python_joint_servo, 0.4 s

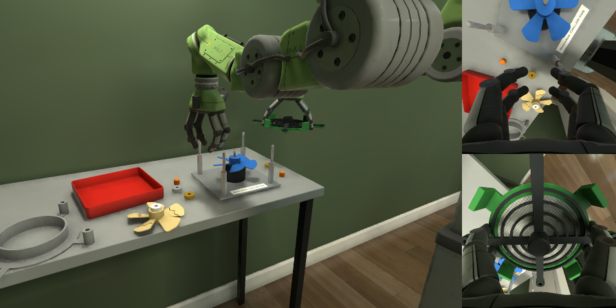R joints 3 -2 78 24 137 124 -87, 555 -224 970, 0 0 -100, -76 -65 0, 126, tips 18 -81 142, 18 81 142, -18 82 142, -18 -81 141. L joints -8 -21 87 38 47 -130 75, 493 139 971, 0 -1 -100, -94 -35 0, 36, tips 18 26 146, 18 -26 147, -18 -26 146, -18 26 146. Torso joints 792. Base. Camera -171 519 1205, 78 -54 -32, -56 -83 2
right.servo_j([0.058, -0.031, 1.362, 0.414, 2.388, 2.167, -1.524])
right.gripper.move(0.126)
right.move_thumb(0.018, -0.081, 0.142)
right.move_index(0.018, 0.081, 0.142)
right.move_middle(-0.018, 0.082, 0.142)
right.move_ring(-0.018, -0.081, 0.141)
left.servo_j([-0.138, -0.363, 1.518, 0.658, 0.827, -2.271, 1.316])
left.gripper.move(0.036)
left.move_thumb(0.018, 0.026, 0.146)
left.move_index(0.018, -0.026, 0.147)
left.move_middle(-0.018, -0.026, 0.146)
left.move_ring(-0.018, 0.026, 0.146)
torso.move(0.792)
base.move(0.000, 0.000, 0.000)

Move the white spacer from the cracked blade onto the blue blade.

right.servo_j([0.058, -0.030, 1.363, 0.414, 2.387, 2.167, -1.524])
right.move_thumb(0.017, -0.062, 0.148)
right.move_index(0.019, 0.056, 0.150)
right.move_middle(-0.017, 0.058, 0.150)
right.move_ring(-0.017, -0.059, 0.148)
left.servo_j([0.100, -0.519, 1.534, 0.803, 0.833, -2.285, 0.988])
left.gripper.move(0.035)
left.move_index(0.018, -0.026, 0.146)
